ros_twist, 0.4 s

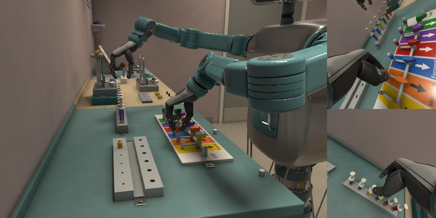R 632 -195 194, -2 24 -97, 100 10 0, 21, tips 15 22 124, 15 72 125, 6 44 74. L 447 62 62, 0 0 -100, -87 49 0, 5, tips 16 -35 123, 15 -64 125, 6 -45 62. Base. Camera 573 833 335, -10 -96 -26, -99 10 0

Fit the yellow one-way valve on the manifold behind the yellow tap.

right_twist: {linear: {x: 0.000, y: 0.000, z: 0.000}, angular: {x: 0.00, y: 0.00, z: 0.00}}
right_gripper: {position: 0.021}
right_thumb: {thumb_x: 0.000, thumb_y: 0.000, thumb_z: 0.000}
right_index: {index_x: 0.000, index_y: 0.000, index_z: 0.000}
right_middle: {middle_x: 0.000, middle_y: 0.000, middle_z: 0.000}
left_twist: {linear: {x: 0.046, y: 0.014, z: 0.079}, angular: {x: 0.00, y: 0.00, z: 0.00}}
left_gripper: {position: 0.016}
left_thumb: {thumb_x: -0.003, thumb_y: 0.012, thumb_z: 0.002}
left_index: {index_x: 0.000, index_y: -0.003, index_z: 0.000}
left_middle: {middle_x: 0.000, middle_y: 0.003, middle_z: 0.023}
cmd_vel: {linear: {x: 0.000, y: 0.000}, angular: {z: 0.000}}
